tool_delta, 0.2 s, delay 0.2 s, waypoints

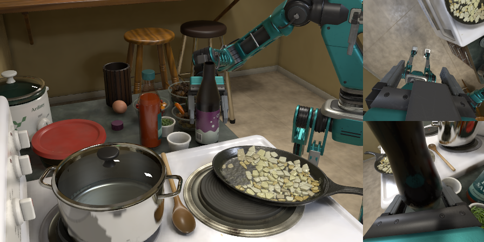R 74 481 920, 2 50 -87, -100 0 -2, 78. L 452 281 872, 0 100 0, -91 0 40, 94. Camera 544, 0 47 88, 100 0 0

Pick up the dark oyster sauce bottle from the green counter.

R500499501500500500481
